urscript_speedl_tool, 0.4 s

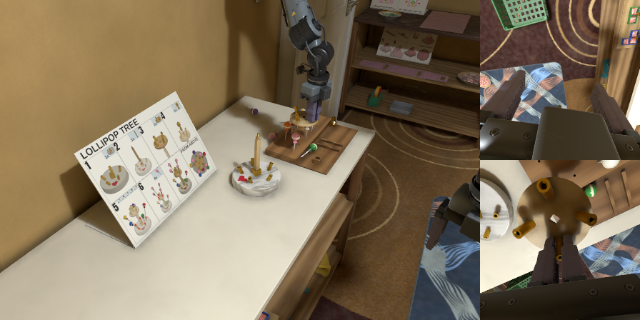R 242 620 1141, 0 100 0, 76 0 65, 12. L 376 506 445, 0 100 0, -68 0 73, 94. Base. Camera 814, 0 57 82, 100 -1 0

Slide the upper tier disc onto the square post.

speedl(in_tool([0.021, -0.212, -0.099, 0.00, 0.00, -0.72]), a=5) # right
rq_move(255) # right
speedl(in_tool([0.000, 0.000, 0.000, 0.00, 0.00, 0.00]), a=5) # left
rq_move(0) # left
set_base([0.000, 0.000, 0.000])
